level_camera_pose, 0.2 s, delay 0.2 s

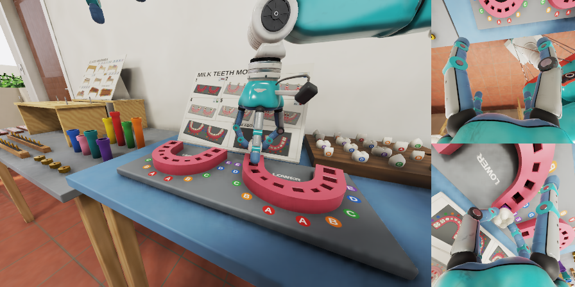R 88 105 298, -1 100 2, -96 -1 27, 23, tips 0 -18 123, 82 0 119, 0 19 123, -76 0 121. L -158 -110 192, 0 100 0, 97 0 22, 126, tips 0 73 123, 73 0 123, 0 -73 123, -73 0 123. Base. Head -13 19. Camera 980, 0 33 94, 100 0 0
R522526325499600502404499527023t500500500i500500500m500500500r500500500 L460472298500600500597500522126t500500500i500500500m500500500r500500500 B500500500 E500500

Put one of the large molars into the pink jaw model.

R522530325499600502404499527009t500511495i502500499m500485493r499500500
